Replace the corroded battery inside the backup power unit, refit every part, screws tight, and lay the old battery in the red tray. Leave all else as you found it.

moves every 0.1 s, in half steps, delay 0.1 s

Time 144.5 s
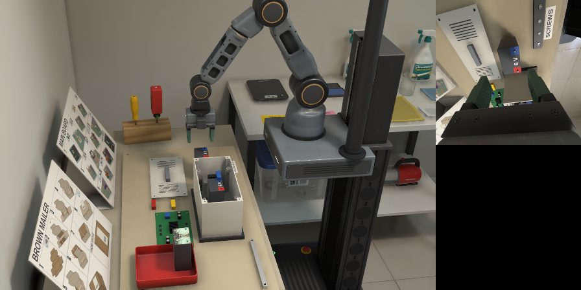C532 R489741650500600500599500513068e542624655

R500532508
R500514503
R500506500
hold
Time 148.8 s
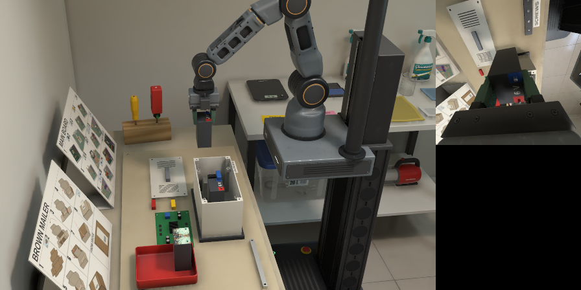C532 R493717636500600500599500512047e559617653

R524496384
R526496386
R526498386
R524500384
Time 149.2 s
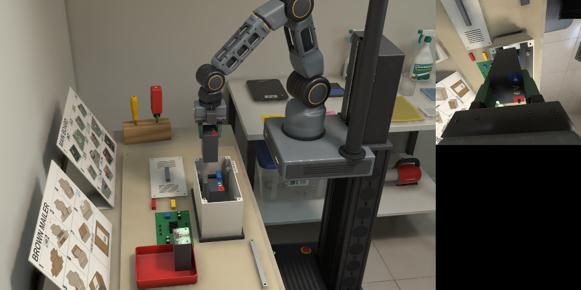C532 R498717612500600500599500513047e558618645

R523502386500498500500
R521508396
R520512408
R515510432497500500500
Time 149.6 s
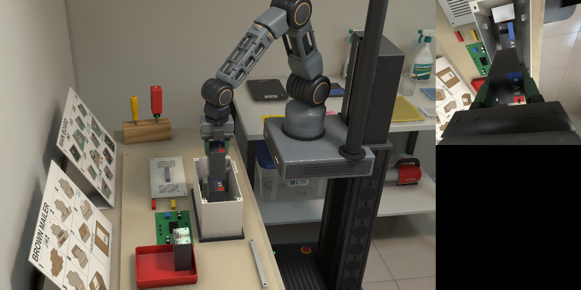C532 R503719590500600501599500513047e555622635

R509506458
R503500483
R500498494
hold
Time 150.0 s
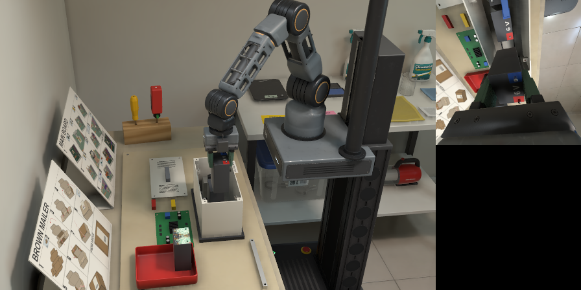C532 R504721582500600500599500513047e554623632

hold
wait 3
R500502503
R500510503
R500526503
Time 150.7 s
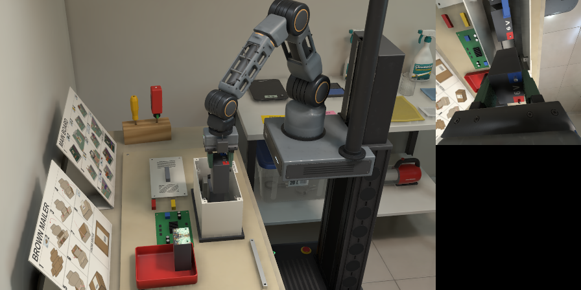C532 R504721582500600500599500513047e553624632

R500540500
R501564501
R500584500
R500598500
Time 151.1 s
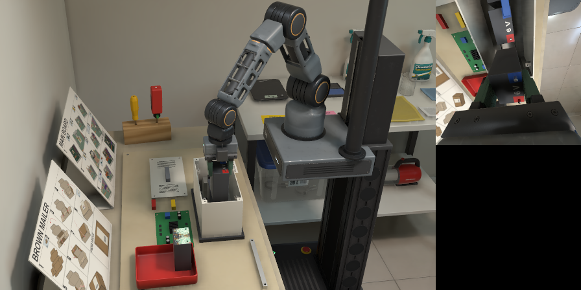C532 R504733582500600500599500513047e548628627

R500598500
R501582501
R501558501
R501534501
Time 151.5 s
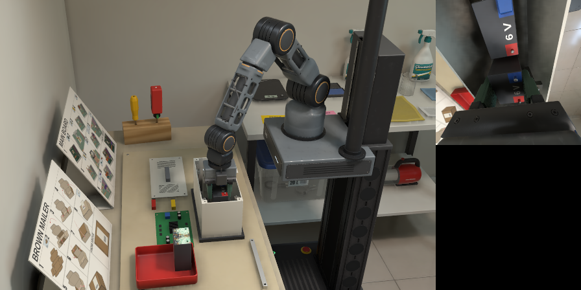C532 R504752582500600500599500514047e541637619

R500522503
R499514501
R500510500
hold
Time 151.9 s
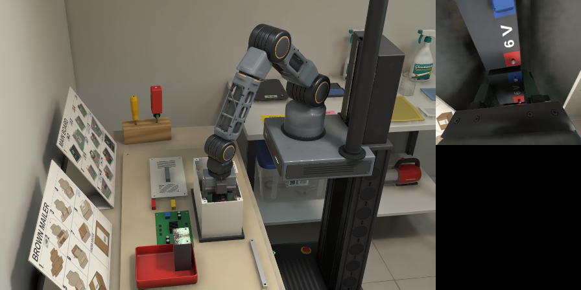C532 R504758582500600499599500514047e540639618

hold
hold
R500496500500500500500
hold
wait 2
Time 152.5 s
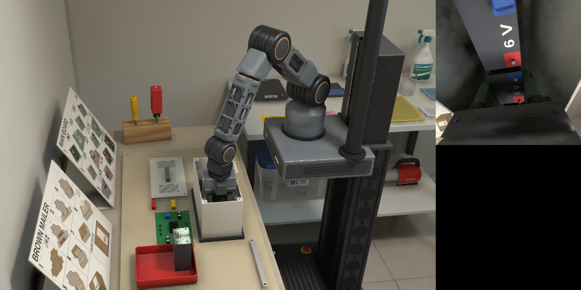C532 R504758582500600500599500514047e539639617

R500500500500500500510
R500500500500500500508
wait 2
R501496501
R500488503
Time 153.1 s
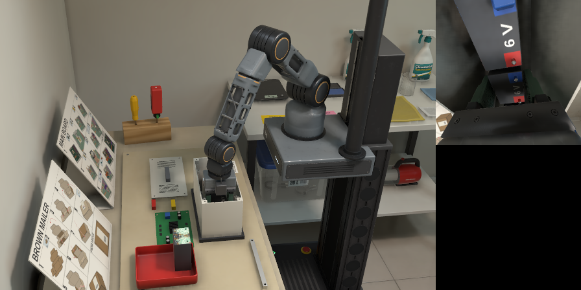C532 R504758582500600500599500514055e539639617

R500474503
R501448501
R500426500
R497418503
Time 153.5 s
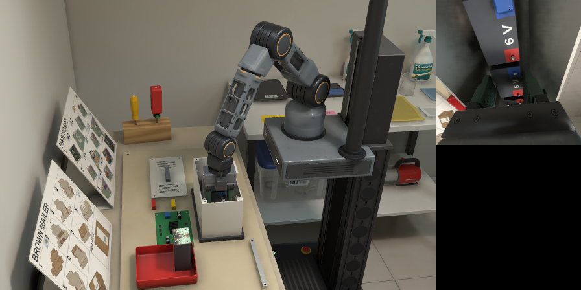C532 R504750582500600500599500514055e543634622

R487430507500500500475
R467450515
R446474525
R423490533
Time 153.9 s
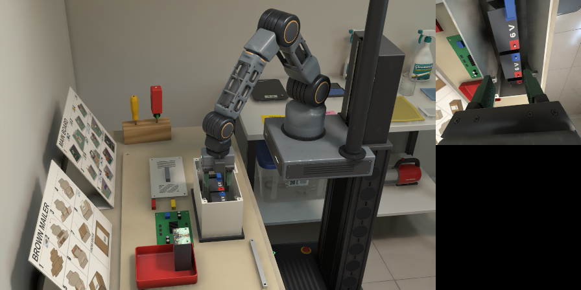C532 R501738584500600500599500514055e546629626

R409498541
R402500545
R399500545
R400500544
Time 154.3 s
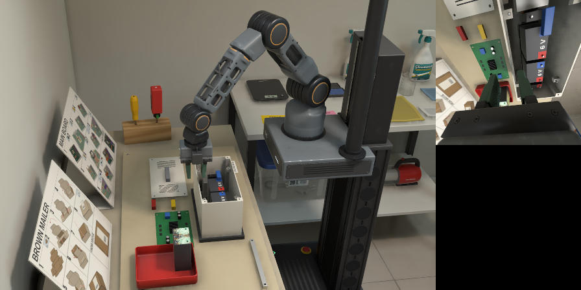C532 R481736593500600500599500513030e535635630

R402504545
R403514544
R410530540
R423554533
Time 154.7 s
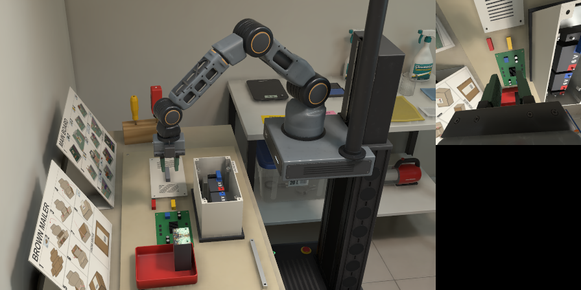C532 R463738601501600500599499513030e527641632

R446578525
R469596514
R486602505
R497594500
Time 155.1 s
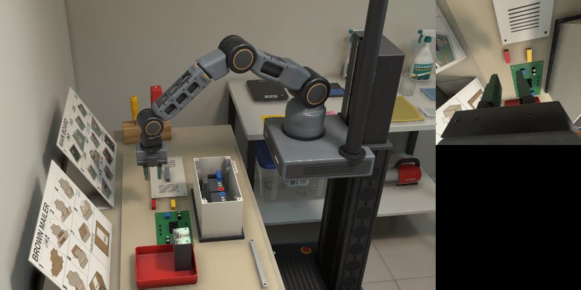C532 R450755606501600500599499513030e514658632

R500578500
R501552499
R500530500
R500510500
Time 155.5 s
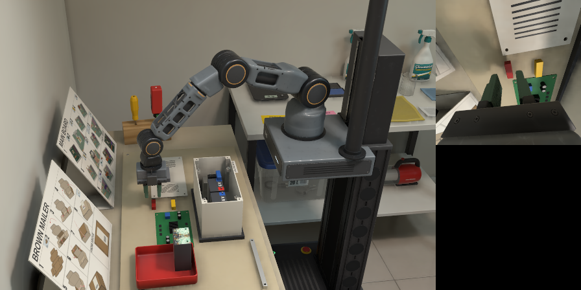C532 R450769607501600500599499513030e511665631

hold
hold
hold
hold
R501508499500502500500
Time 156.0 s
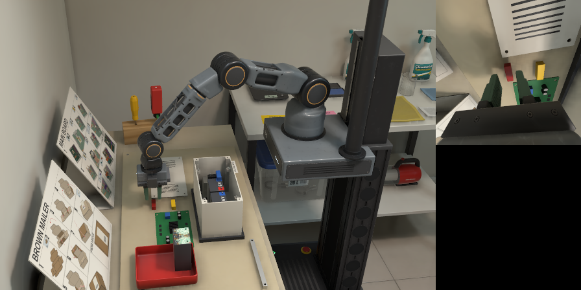C532 R450770607500600500599500513030e511666631

R501518499
R500530500500502500500
R500536500
R500534500
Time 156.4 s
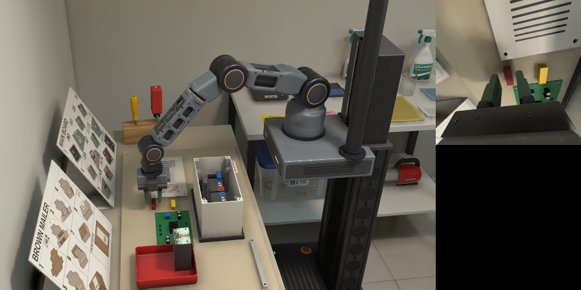C532 R450774606500600500599500512030e510668630

R500524500
hold
hold
R500500500500500500470
